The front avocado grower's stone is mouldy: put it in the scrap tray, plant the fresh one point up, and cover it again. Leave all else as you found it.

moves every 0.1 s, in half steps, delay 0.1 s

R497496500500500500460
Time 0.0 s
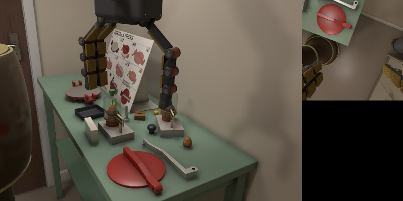C521 R492537349500600500581500441132e424393380

R499498509500500500460
R502500521500500500460
R508504545
R513506568500500500460
R518508592500500500460
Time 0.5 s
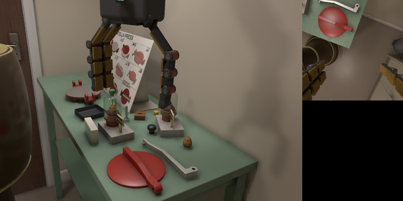C521 R494538357500600500581500441114e426393384

R521510605501500498460
R523512612501500498460
R524512615501500498460
R525512613501500498460
R525512613
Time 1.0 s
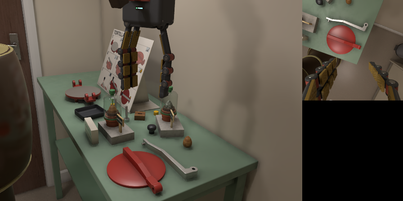C521 R500541383500600499581499441073e429394393

R525512613
R525512616
R525512616
R525512616
R524512615
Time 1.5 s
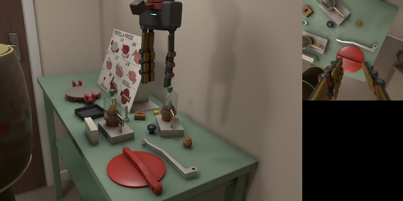C521 R507545412500600499581499441047e435398406

R524512615
R525510616
R527510615
R527512615
R525516613
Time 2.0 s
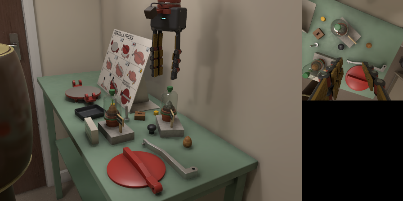C521 R513549441500600499581499441047e441404420

R524520608
R520526593
R514532566
R506532536
R502522514
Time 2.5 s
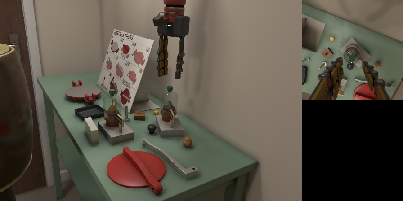C521 R519556464500600499581500441047e448413433

hold
hold
hold
hold
hold
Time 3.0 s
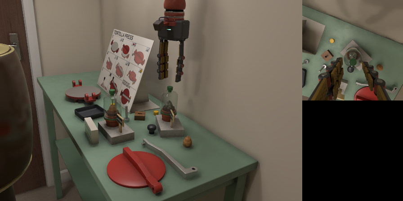C521 R519558465500600500581500441047e449415435

hold
R497494498
R494492498
hold
hold
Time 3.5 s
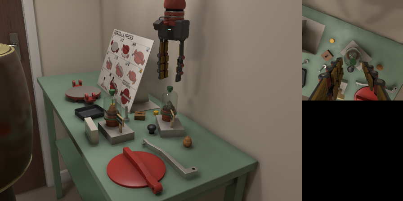C521 R519558465500600500581500441047e449414434

hold
R498500499
R500508497
R498518496
R498528496
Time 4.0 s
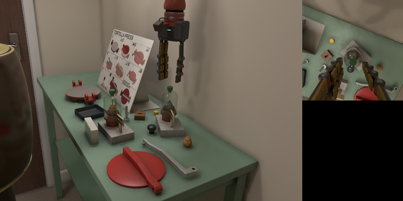C521 R519560464500600500581500441047e450416435

R500530497
R498526499
R497518500500500500468
R497510500
R497508500
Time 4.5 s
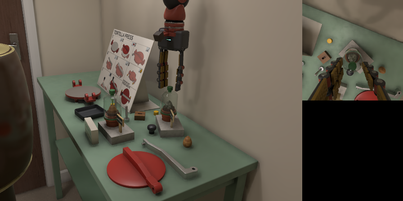C521 R519567464500600500581500441046e453420436

hold
hold
hold
R497496498
hold
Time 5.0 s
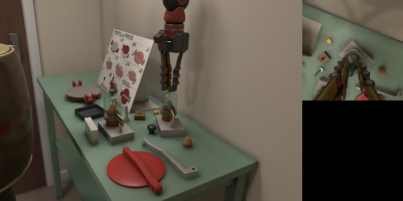C521 R519568464500600500581500441019e453421436

hold
R497496500501500498495
hold
hold
hold
R496490499
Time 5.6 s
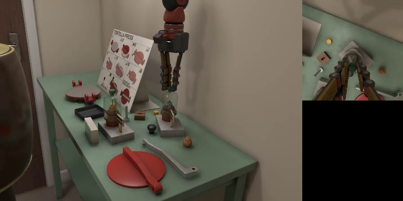C521 R519567464501600500581500441018e453420436

R496484499
R498474499
R498466499
R500450497
R503438492
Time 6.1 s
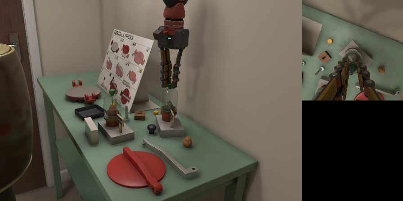C521 R519564464501600500581500441018e451418435

R519434474
R535442451499500502500
R554460428
R567476415
R572490409
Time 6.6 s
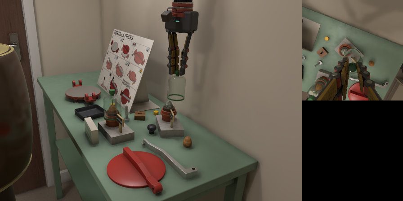C521 R526550455500600500581500441018e450412429

R571494411
R568496411
R568498411
R567510413
R563530418
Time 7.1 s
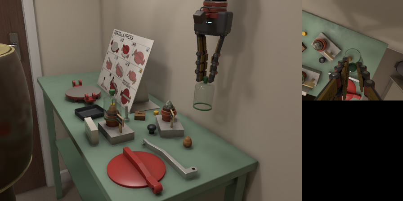C521 R547550431499600500581501441018e462421415

R553560432
R541582448
R522596469
R509592484
R499574494
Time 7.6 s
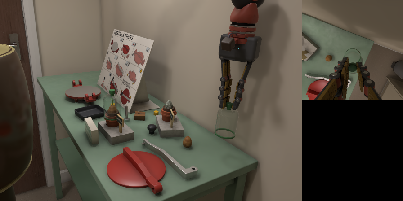C521 R558568417499600500581501441018e473438410

R496554499
R496536502
R494528501
R497518500
R497510500501500498528
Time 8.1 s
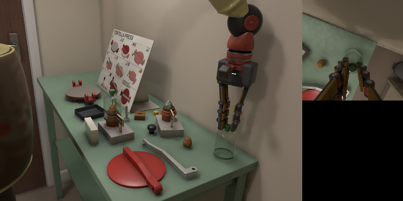C521 R558581416500600500581500441018e476445410

hold
R496498499500500500500
hold
hold
hold
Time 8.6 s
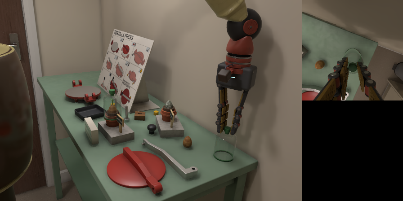C521 R558582416500600500581500441024e476446410

R497494500
hold
hold
hold
R498482499
R494468501
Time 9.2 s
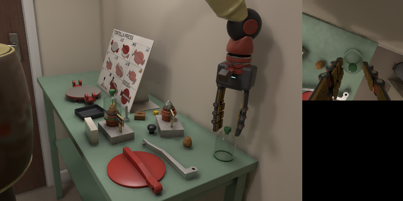C521 R558582417500600500581500441046e476445410

R487450511
R473444525
R458450549
R440466570
R427484586
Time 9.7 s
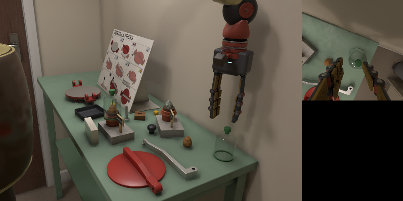C521 R553571423501600500581500441046e470434415

R425490589
R422496589
R423496588
R423496588
R426496587
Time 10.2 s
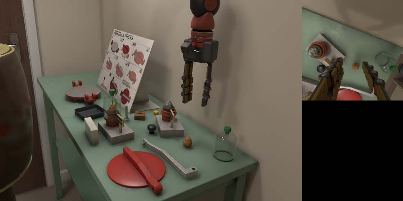C521 R534570446501600499581499441046e460425427

R432500579
R440502568
R457502550
R470504532
R485502514
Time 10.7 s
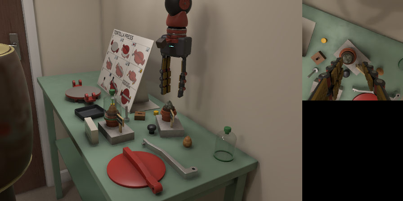C521 R520571463500600499581499441046e455423436

hold
hold
R496508499
R497522500
R497534500
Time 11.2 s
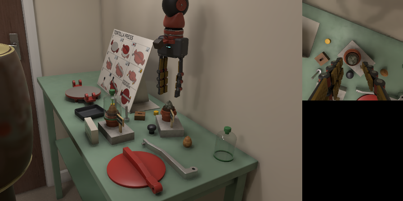C521 R519573464500600500581500441046e455425437

R500534500
R497530498
R496522499501500498476
R496514499
R497506500
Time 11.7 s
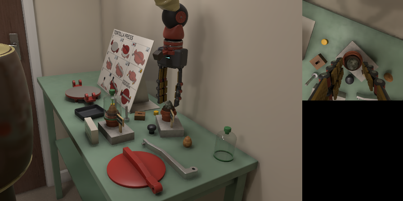C521 R519581464500600500581500441046e458430438

R497502498
hold
hold
hold
hold
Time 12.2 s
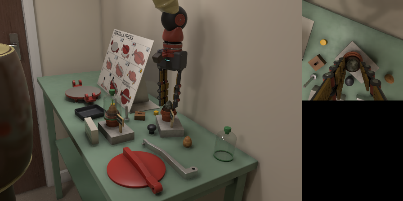C521 R519582464500600500581500441027e458430438

hold
R497496500
R497496500500500500496
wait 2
R496490499
R496482499
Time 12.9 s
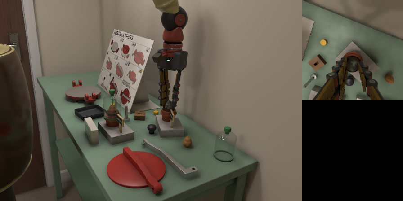C521 R519582464500600500581500441026e458430438

R497470500
R496462499
R480454503
R461454507
R432464516
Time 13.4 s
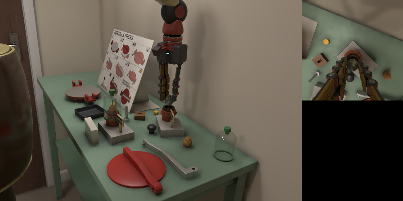C521 R517575464500600500581500441026e453423437

R406480522
R388492526
R387494528
R385498527
R385498527
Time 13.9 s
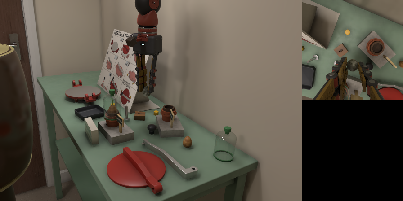C521 R493571470501600500581499441026e440414441

R385500527
R385500527
R385504527
R387506528
R388518526
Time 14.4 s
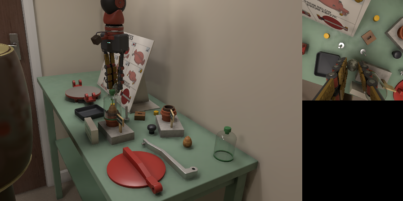C521 R465572477501600500581499441026e426409447

R398530523
R420548517
R450560511
R475556504
R492540501
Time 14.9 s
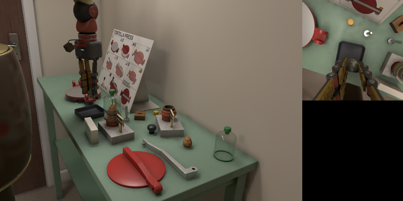C521 R445581482501600499581499441026e422414455

R500518497
hold
R500496497
hold
hold
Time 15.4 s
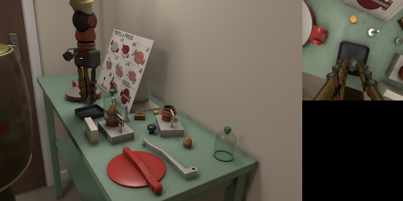C521 R444587482500600500581500441026e423418458

hold
R501498498
R502498497
R502498497
hold
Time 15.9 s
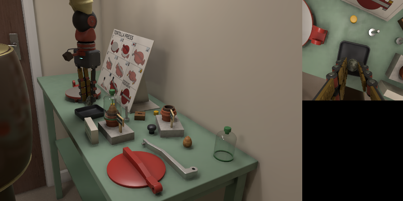C521 R444587482500600500581500441026e424418458

hold
R501508498
R501522498
R500532497
R500532497
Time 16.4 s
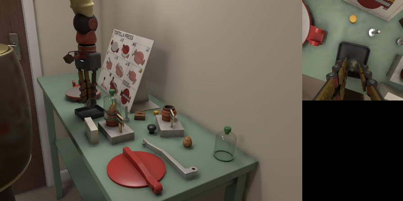C521 R445591482500600500581500441026e425422460

R500528497
R500522497
R500514497
R500508497500500500515
R501502498500500500513
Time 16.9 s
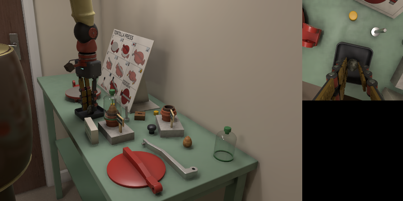C521 R445597482500600500581500441026e427426462

R500498500
hold
hold
hold
hold
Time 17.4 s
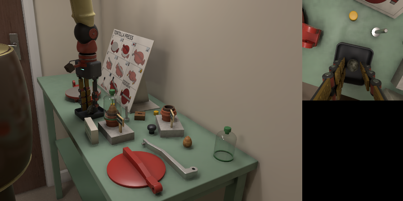C521 R445597482500600500581500441039e427427462

hold
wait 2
R500482497
R500466497500500500507
R504442498
R507426493500498500500
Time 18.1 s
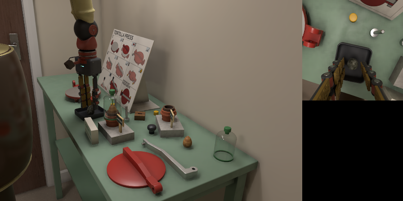C521 R445592482500600500581500441040e425422460

R530412489500494500500
R553412481500492500500
R581428476500488500500
R598450469499486502500
R607468463499484502500
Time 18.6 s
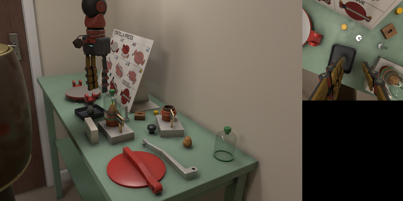C521 R459573478500600501585500448046e426409448

R609476457497484500500
R605484449498482499500
R602486443498482499500
R597492436498482499500
R595494432500480497500
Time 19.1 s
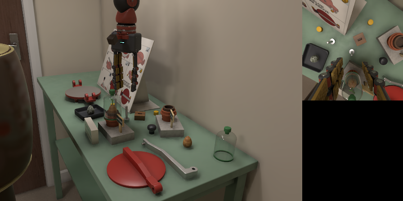C521 R483570467499600500591501460046e435410440

R593498428500480497500
R594500427500482497500
R591504427498482499500
R588506428498482499500
R587510427498484499500
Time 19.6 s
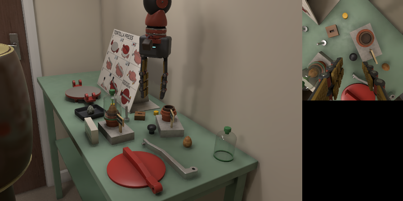C521 R509570448499600501597501477046e450416428

R587514427500486497500
R584526427500488497500
R579534431498490499500
R562548444
R543558460
